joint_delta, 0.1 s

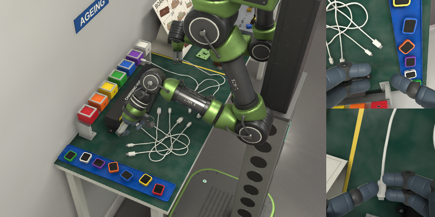R joints -7 -16 110 -42 -81 -104, 388 -265 62, 3 -6 -100, -40 91 -7, 6, tips 0 -11 129, 12 11 131, -12 12 131. L joints 3 -32 139 -34 -82 -109, 315 285 174, 19 -6 -98, 29 96 0, 25, tips 0 22 130, 12 -21 131, -12 -21 131. Torso joints 777. Base. Camera -217 1102 1292, 31 -62 -72, -90 -44 0

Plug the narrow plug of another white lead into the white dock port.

R488563543497350493494t500503498i500498499m500498499 L500500500500500500501t500500500i500500500m500500500
